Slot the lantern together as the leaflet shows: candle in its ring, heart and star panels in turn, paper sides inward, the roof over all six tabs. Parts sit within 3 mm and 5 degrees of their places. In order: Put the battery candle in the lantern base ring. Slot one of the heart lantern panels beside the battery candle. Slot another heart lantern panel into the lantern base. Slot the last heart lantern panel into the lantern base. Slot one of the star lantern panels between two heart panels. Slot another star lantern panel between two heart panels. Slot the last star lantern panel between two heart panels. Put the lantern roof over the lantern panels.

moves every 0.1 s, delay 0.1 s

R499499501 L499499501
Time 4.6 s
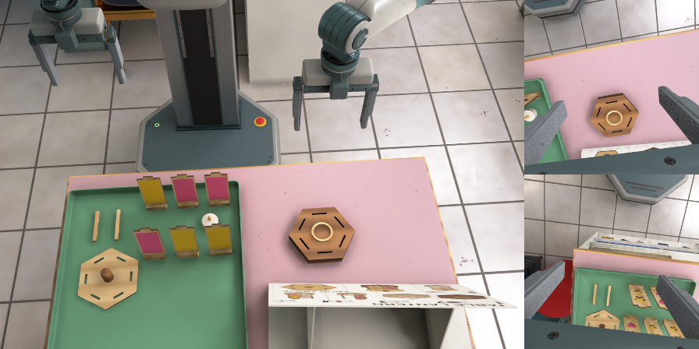C556 R402725468500600500600500504128e322670492 L529739448500600500600500504128e583685513

B504496497
B512487488
R498500500 B524476477
B533466468
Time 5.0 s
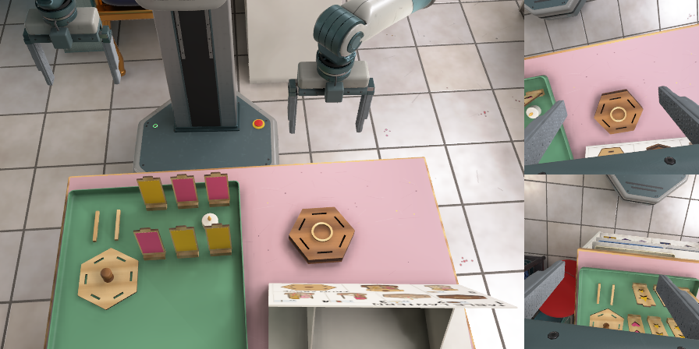C556 R395724466499600500600501500128e314671491 L521739442499600500600501500128e575685503

B537461464
B535461465
B529469471
B519480481
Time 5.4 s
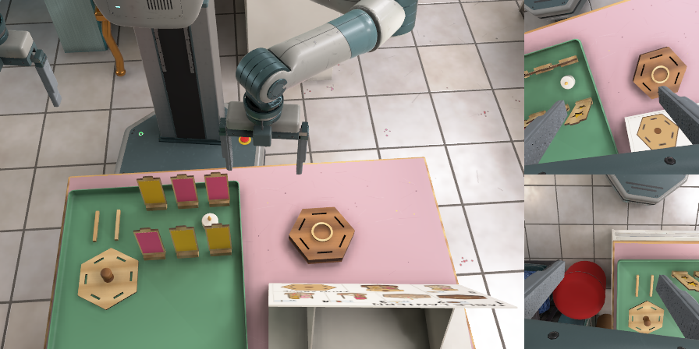C556 R365726454501600501600499491128e290670489 L488739418501600501600499491128e551685476

hold
hold
hold
hold
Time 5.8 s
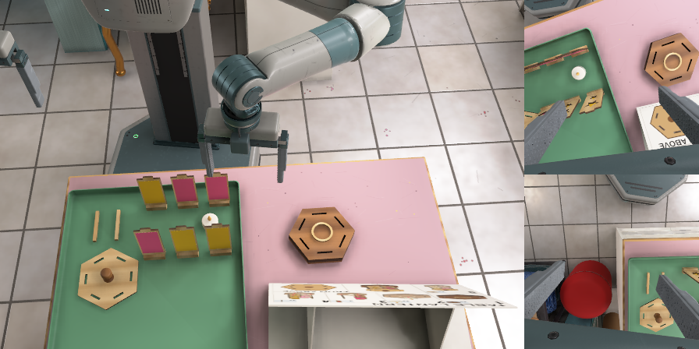C556 R364724455500600500599500490128e287670489 L486738417500600500599500489128e548685473

L496500498
hold
hold
hold
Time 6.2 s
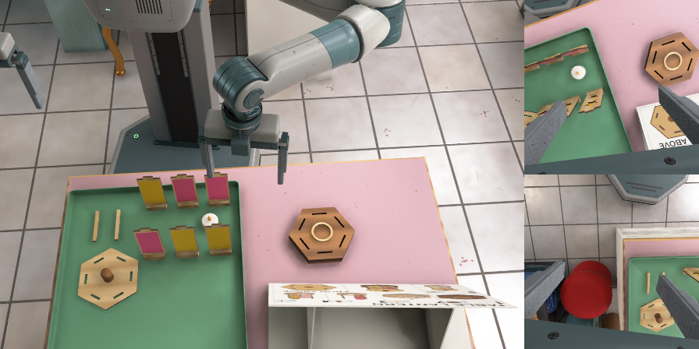C556 R362725454500600500599500489128e286670489 L485739416500600500599500489128e548685473

hold
hold
hold
hold
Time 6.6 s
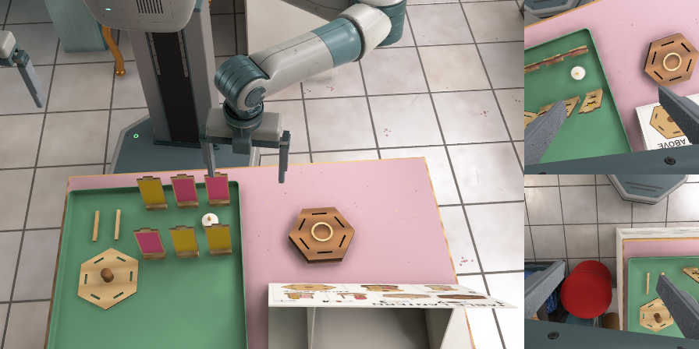C556 R363725454500600500599500489128e287670489 L486739416500600500599500489128e548685473

L495506502500500500460
L490515504500500500460
L482530506500500500460
L475542507500500500463
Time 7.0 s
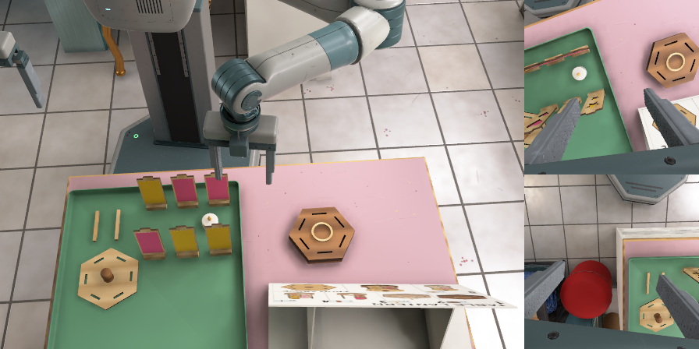C556 R363725454500600500599500489128e287670489 L482745417500600500599500489064e547686472

L467556509
L463564509e484524481
L463568510
L465565510
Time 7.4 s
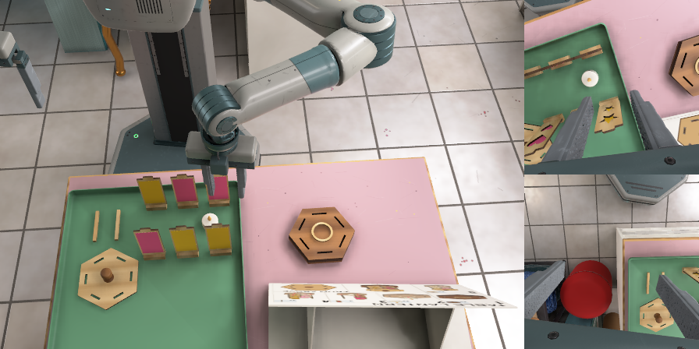C556 R363725454500600500599500489128e287670489 L471764420500600501599500489052e542694466

L472558509
L479548507
L487536504
L492524503
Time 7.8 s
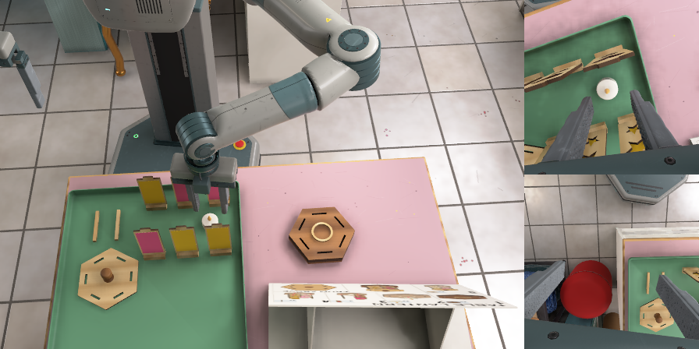C556 R363725454500600500599500489128e287670489 L463782422500600501599500489052e537703461

L496513502499500500500
hold
L499501501
hold
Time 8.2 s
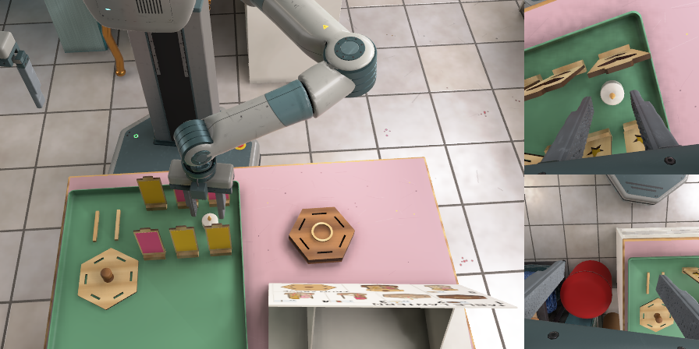C556 R363725454500600500599500489128e287670489 L462786422500600500599500489052e537705460

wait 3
L500498502
hold
hold
L500498501
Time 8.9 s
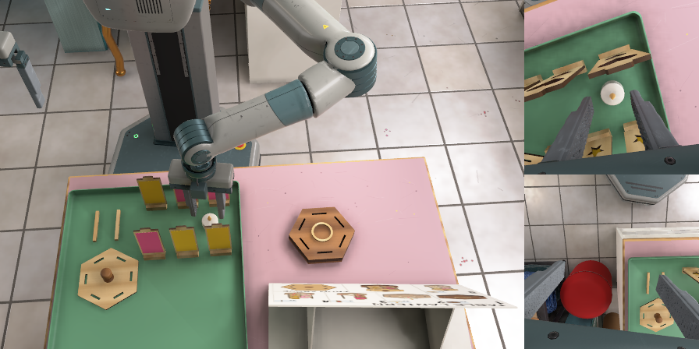C556 R363725454500600500599500489128e287670489 L462786422500600500599500489052e537705461

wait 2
L501505501
L501512501e499504499
L501519501
L500522501
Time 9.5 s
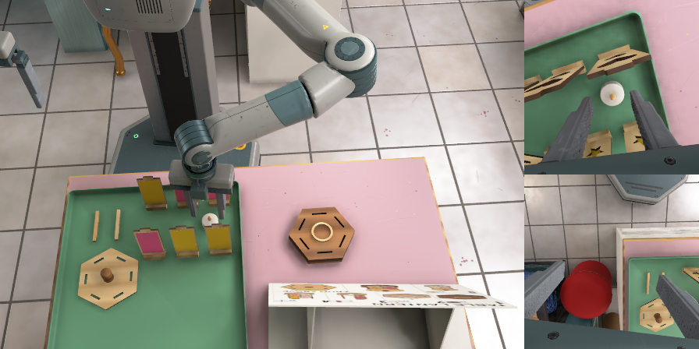C556 R363725454500600500599500489128e287670489 L462788422500600500599500489052e537706460

L500520501
L500516501
L500509501
hold
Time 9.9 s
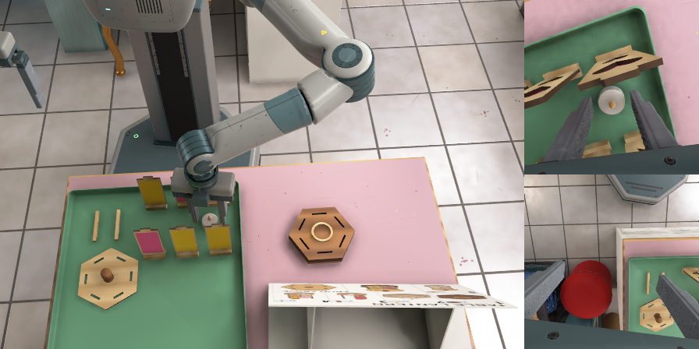C556 R363725454500600500599500489128e287670489 L463795422500600500599500489052e536709460

hold
L500499501
hold
L500499501500500500478
hold
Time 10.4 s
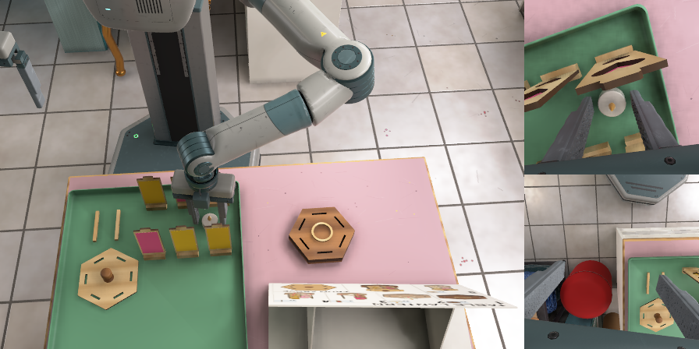C556 R363725454500600500599500489128e287670489 L462795422500600500599500489040e536709460

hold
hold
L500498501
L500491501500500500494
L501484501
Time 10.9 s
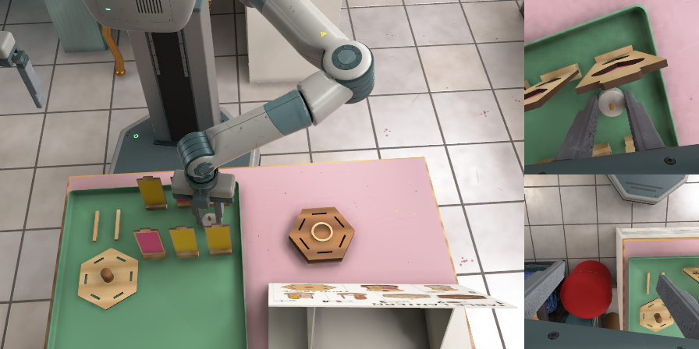C556 R363725454500600500599500489128e287670489 L462794422500600500599500489036e536709460

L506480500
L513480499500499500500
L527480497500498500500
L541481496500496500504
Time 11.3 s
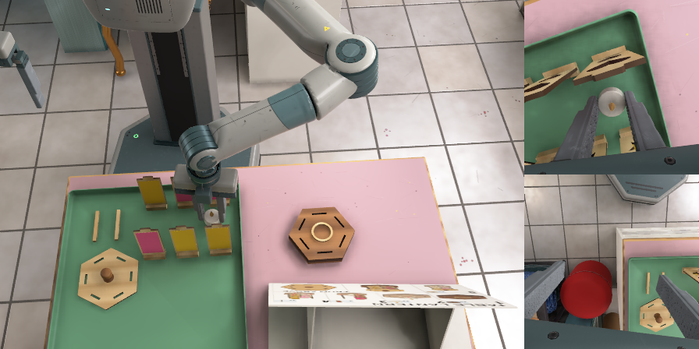C556 R363725454500600500599500489128e287670489 L466789422500600500600500490037e540706462

L555481494500494500500e534491528
L563483493500492500504e535493531
L563487493500491500500e531493530
L559492494500491499500e527500527
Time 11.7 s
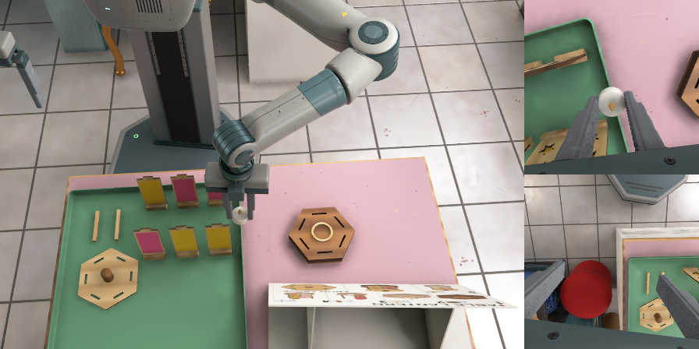C556 R363725454500600500599500489128e286670489 L486783419499600500600501498036e552703473

L559498493500491499500e524503526
L562503493500491499500e522505525
L565509493500492499500e520506524
L563509493500493499500e518506523
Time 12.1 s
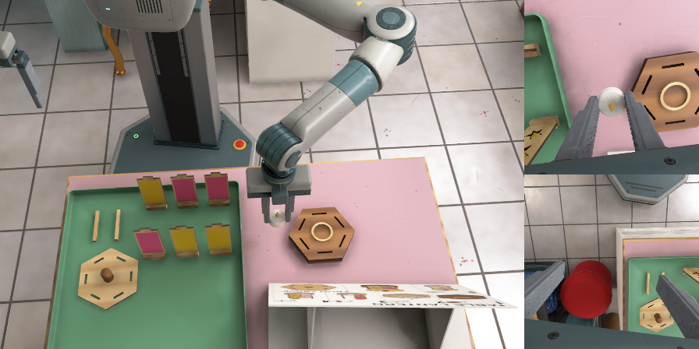C556 R363725454500600500599500489128e286671489 L507784416500600500600500509036e560705482

L555510494500495499500e514504519
L545510496499496499500
L532508497
L521506498
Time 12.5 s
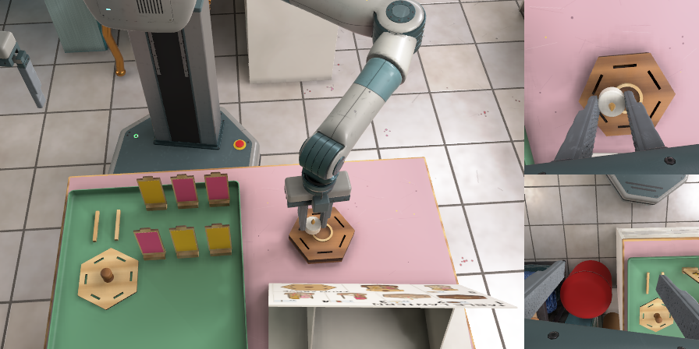C556 R363725454500600500599500489128e287670489 L524788414500600500599500514036e564706488

L511503499
L504500500500500500500
hold
hold
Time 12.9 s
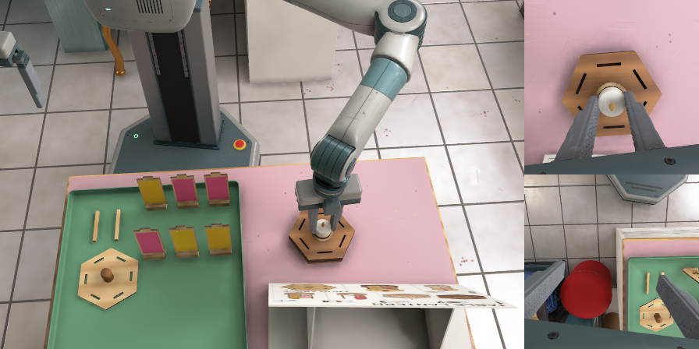C556 R363725454500600500599500489128e287670489 L527789414500600500599500514036e565707489

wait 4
L498498501
hold
hold
hold
L499499501
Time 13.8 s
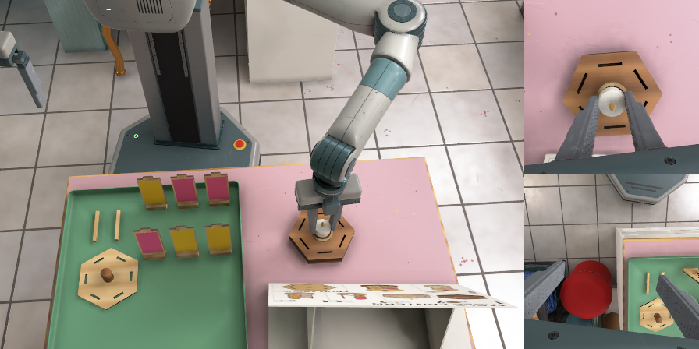C556 R363725454500600500599500489128e287670489 L527788414500600500599500514036e565707489

L499500501
L500501501
L500502501
L500502501
L499503501
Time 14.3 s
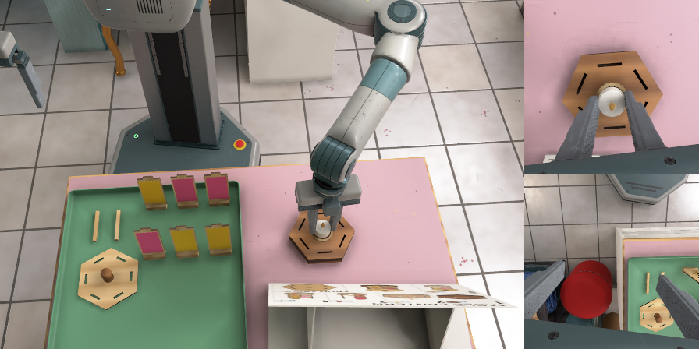C556 R363725454500600500599500489128e287670489 L527789414500600500599500514036e565707489

L499503501
L499503501
L499502501
hold
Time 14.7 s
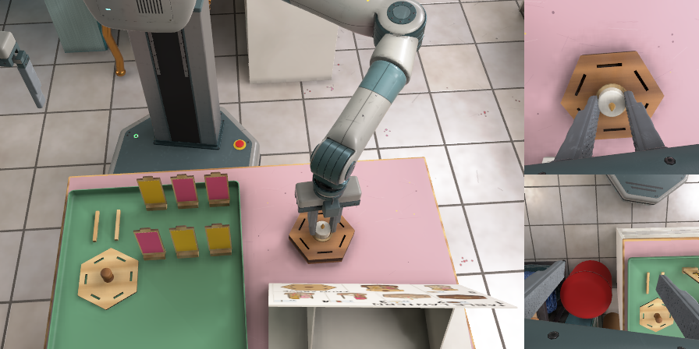C556 R363725454500600500599500489128e287670489 L527791414500600500599500514036e565708489

hold
L499499501
hold
hold
L499499501500500500512
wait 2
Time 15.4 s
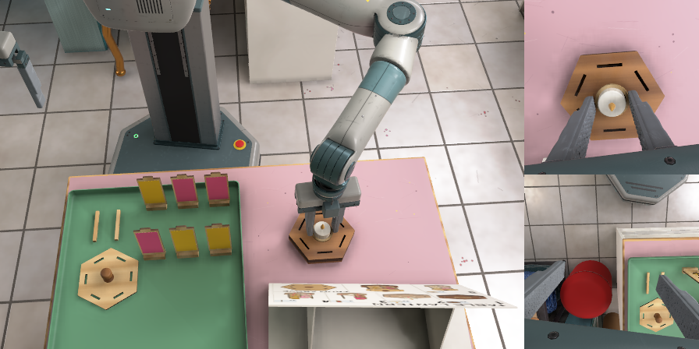C556 R363725454500600500599500489128e287670489 L527791414500600500599500514048e565708489

hold
L500495501
L500488501
L498478501499499500500
L496469502499496500500
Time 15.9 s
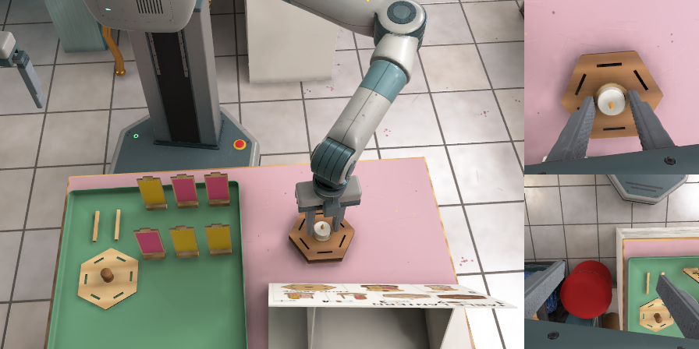C556 R363725454500600500599500489128e287670489 L527787414500600500599500515048e565707489

L487463506500490500500
L475457511500482500500
L462457515500473500500
L453460519500465500500e491482489
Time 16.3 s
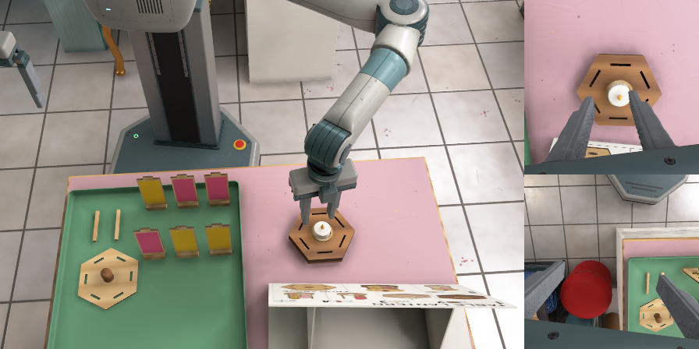C556 R363725454500600500599500489128e287670489 L520775416500600499595500532048e565703490

L450467520501459500500
L451474519501457500500
L453479519501456501500
L454482518500456501500
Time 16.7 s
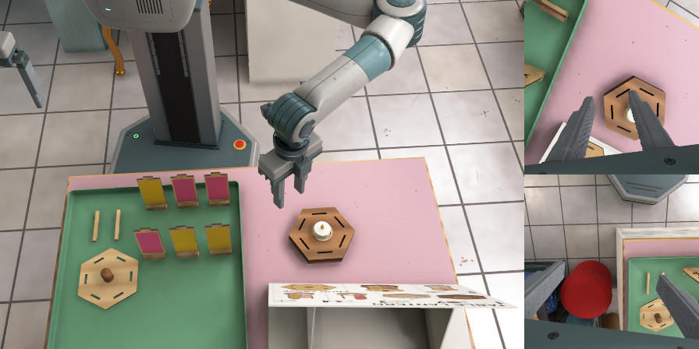C556 R363725454500600500599500489128e287671489 L504765422501600499568500573048e561698485

L452484520500456501500
L448485521500456501500e480487478
L444487522500459501500e475483475
L443489523501464501500
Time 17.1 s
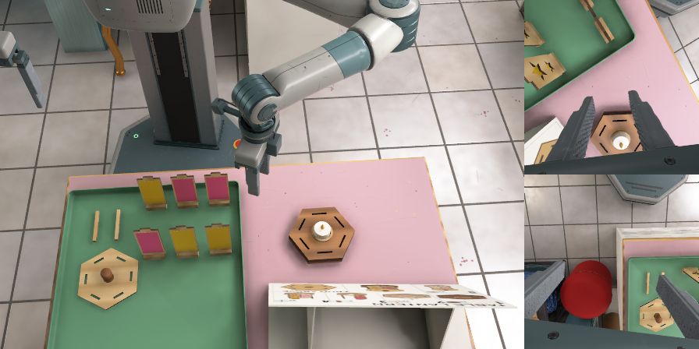C556 R363725454500600500599500489128e287670489 L484760430500600499518501598048e556693479

L447495522501472500500
L454500518500480501500
L465506514500488501500
L477509510500494501500
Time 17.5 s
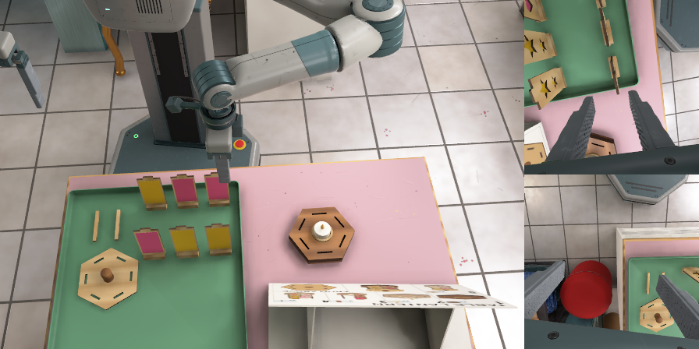C556 R363725454500600500599500489128e287670489 L470760435500600499496501600048e547690471

L487508507
hold
hold
hold
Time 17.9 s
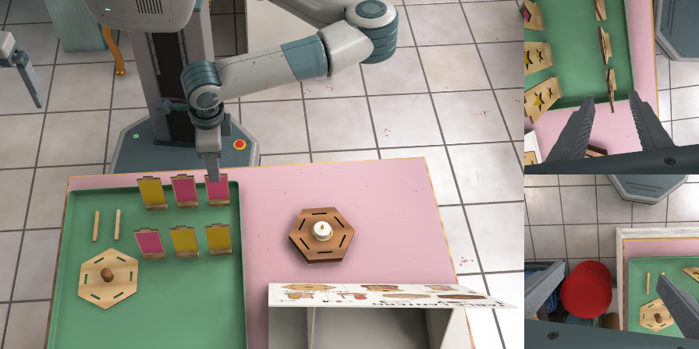C556 R363725454500600500599500489128e287670489 L467762437500600500494500600048e545691469

hold
hold
hold
L501500500
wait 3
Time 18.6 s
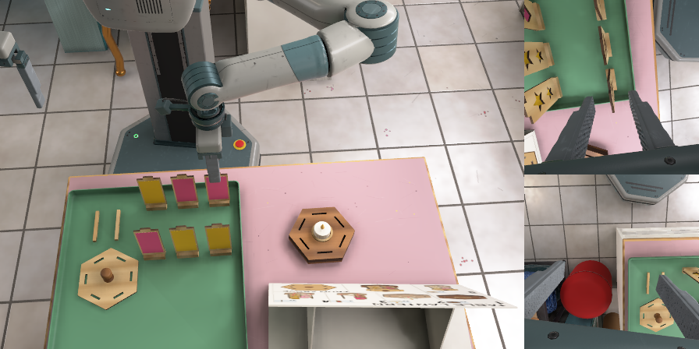C556 R363725454500600500599500489128e287670489 L467762436500600500494500600048e546691469

L501505501500500500474
L501512500
L502521500
L501525500
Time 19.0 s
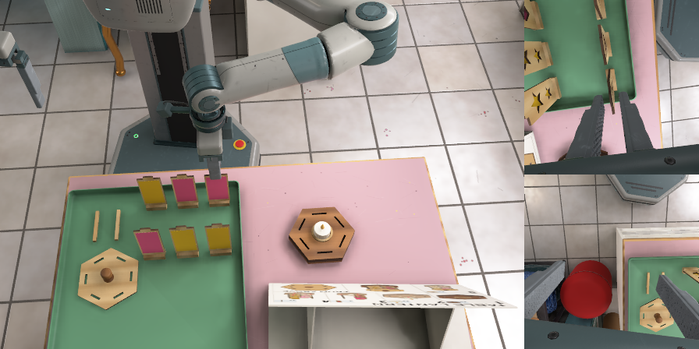C556 R363725454500600500599500489128e287670489 L468767436500600500494500600022e546693469

L501524501500499500500
L500518502
L500510502
hold
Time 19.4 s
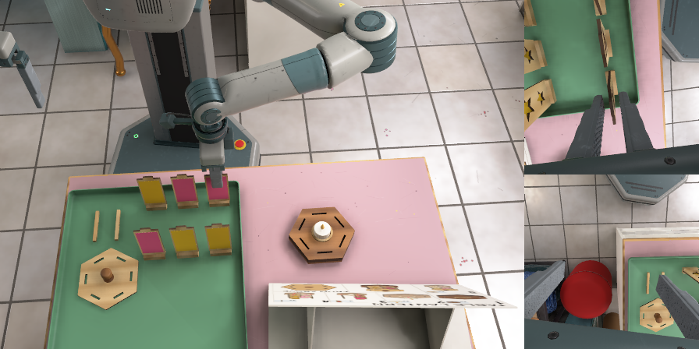C556 R363725454500600500599500489128e287670489 L468773436500600500493500600022e546697468

hold
hold
L499499501500500500478
hold
hold
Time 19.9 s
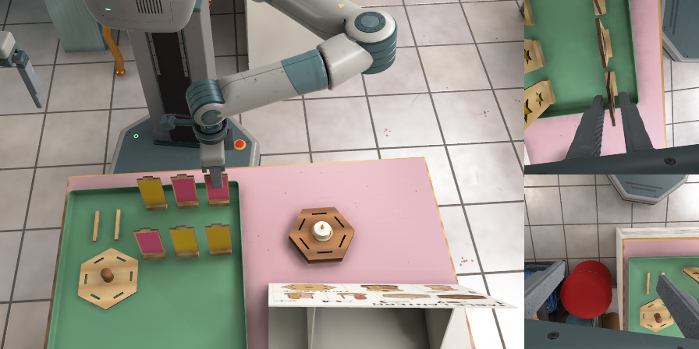C556 R363725454500600500599500489128e287670489 L468773436500600500493500600004e546697468

L500499501
L500498501e498496499
L500491501
L500484501
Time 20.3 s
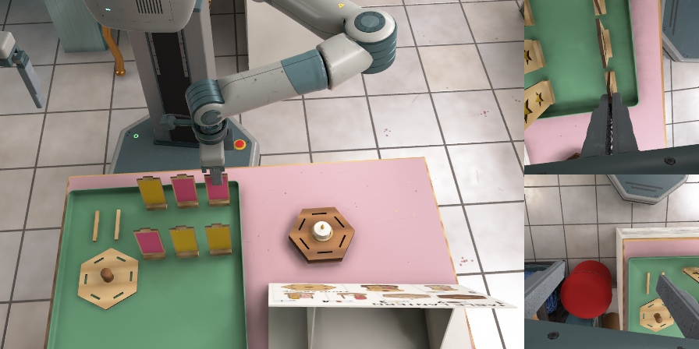C556 R363725454500600500599500489128e287670489 L468773436500600500493500600003e546696468

L503479500
L509478499
L521480497
L535483496
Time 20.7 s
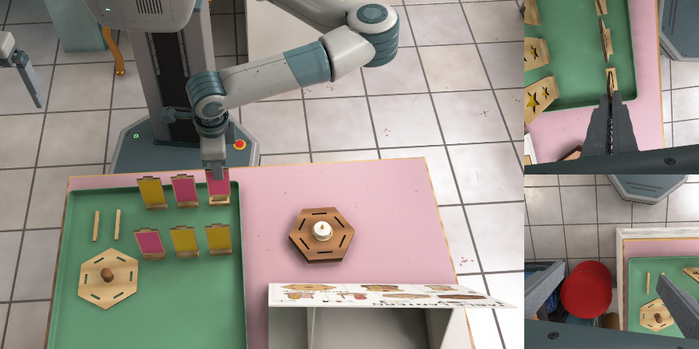C556 R363725454500600500599500489128e287670489 L470766435500600500493500600003e548693471

L550484493
L560484492e531500534
L561486491
L558491492
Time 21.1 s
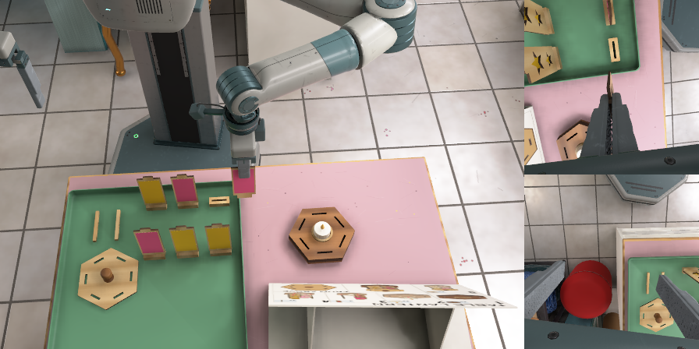C556 R363725454500600500599500489128e287671489 L491760432499600500493500600003e558693482

L555498492
L556504491
L557509491
L557512491
